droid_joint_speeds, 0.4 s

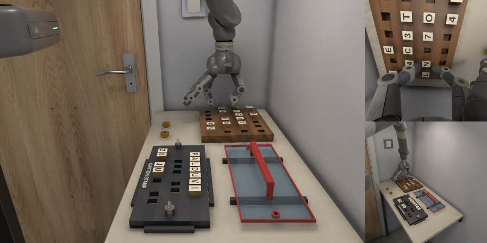R joints -12 64 22 82 -43 47 -135, 618 280 70, 0 0 -100, -98 19 0, 28, tips 0 -26 176, 30 125 157, 0 25 178, -30 124 157. Torso joints 950. Camera 347 -590 354, 13 92 -36, 99 -16 -4

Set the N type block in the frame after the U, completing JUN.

[0.00, 0.02, 0.00, -0.01, 0.00, 0.00, 0.00, 0.81, 0.000, 0.000, 0.000, 0.000, 0.000, 0.000, 0.000, 0.000, 0.000, 0.000, 0.000, 0.000, 0.000]
